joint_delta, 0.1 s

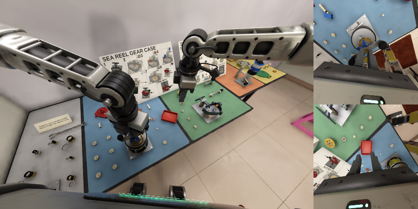R joints 99 27 -102 98 -83 81 -19, 441 -79 982, 0 0 -100, -100 2 0, 28. L joints 105 34 -112 136 -91 72 -98, 276 99 950, 0 0 -100, -29 -96 0, 12. Torso joints 438. Base. Head 4 50. Camera 117 5 1306, 64 5 -77, 7 -100 0

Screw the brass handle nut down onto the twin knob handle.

L500500500500500500495516
